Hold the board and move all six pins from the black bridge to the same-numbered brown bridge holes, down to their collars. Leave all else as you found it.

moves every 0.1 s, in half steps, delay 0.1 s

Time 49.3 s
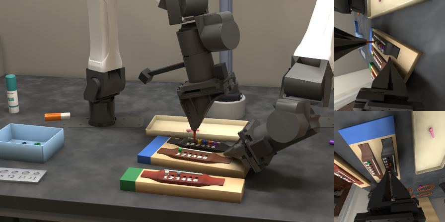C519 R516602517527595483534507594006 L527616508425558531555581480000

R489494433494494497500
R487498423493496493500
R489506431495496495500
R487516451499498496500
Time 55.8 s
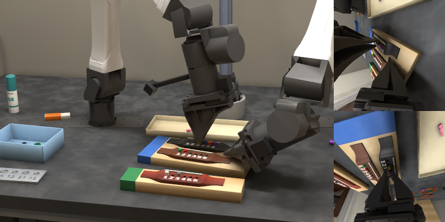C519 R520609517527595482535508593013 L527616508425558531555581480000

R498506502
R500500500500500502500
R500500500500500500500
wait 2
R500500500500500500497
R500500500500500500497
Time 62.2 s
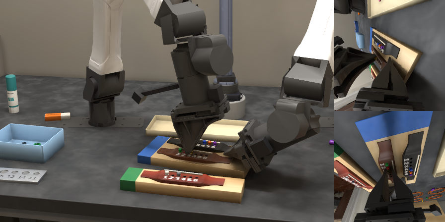C519 R514610505525595483536507593013 L527616508425558531555581481000

R539476537493506491500
R545486552493504491500
R543496561495502493500
R531494552497502496500
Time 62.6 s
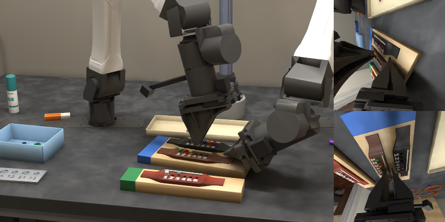C519 R520607511528594481535509593013 L527616508425558531555581481000

R521482535497502496500
R514476516495502497500
R507478505495502497500
R502488502498502498500
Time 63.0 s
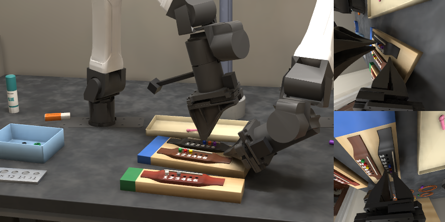C519 R522607516529594481534508594013 L527616508425558531555581481000

R498498502500500500500
R498500502
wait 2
R502506500
R506510497
R506516497502500502500
R504522497503500504500
R502526500505500505500
R502524500505500505500
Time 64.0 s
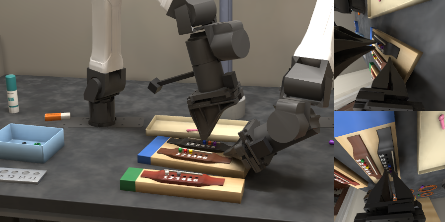C519 R522608516528594482534507594013 L527616508425558531555581481000

R500518502503500506500
R498512502503500504500
R500504500
R500500500500500500500
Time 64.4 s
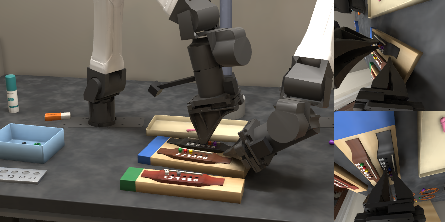C519 R522610516526595484534506594013 L527616508425558531555581481000

R500498500
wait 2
R500498500500500500497
R500498500500500500497
R500498500500500500497
hold
R500498500500500500497
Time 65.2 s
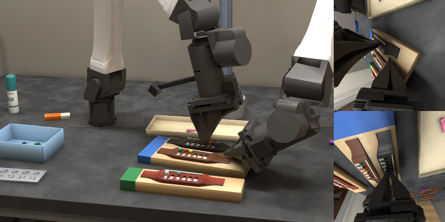C519 R522610516526595484534506594006 L527616508425558531555581481000

hold
R504488499498500498500
R508466499497500494506
R508452501497498492500
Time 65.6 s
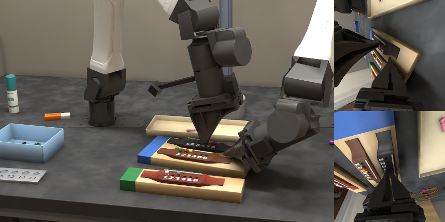C519 R522610516526595484534506594006 L527616508425558531555581481000

R504442501
R501438504499498494500
R497438508500498498500
R490446503500498502500
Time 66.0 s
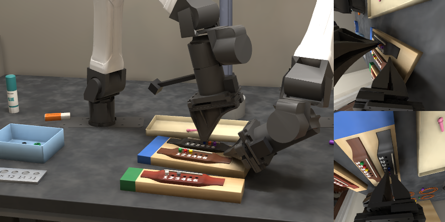C519 R522607516527595484534506594006 L527616508425558531555581481000

R483466490499498508500
R480484472499496508500
R483490452496494503500
R487494431495494497500
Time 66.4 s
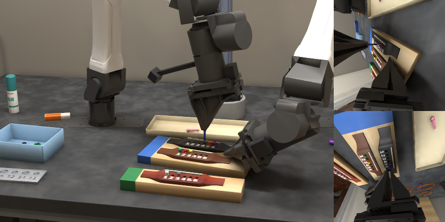C519 R521602514526595483533507594006 L527616508425558531555581481000

R485500423495496495500
R485510435497496494500
R486520454499498496500
R490522473502498498500
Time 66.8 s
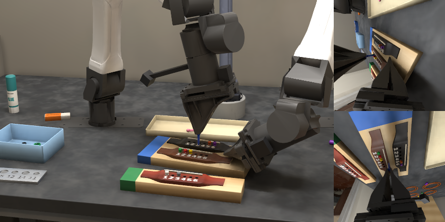C519 R517602505526595481535509593006 L527616508425558531555581481000

R496518486504498499500
R501512496502498500500
R502502500
R504496499500500498500
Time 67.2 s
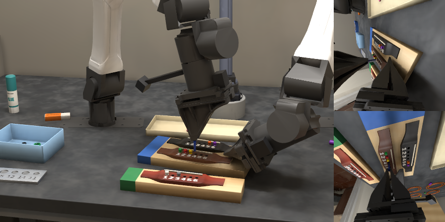C519 R516603503526595481535509593006 L527616508425558531555581481000

R504494499
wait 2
R510496497499500496500
R514498496499498494500
R512506496
R510514497504500497500
R508524499506500501500
R504534501509500505500
R504532501
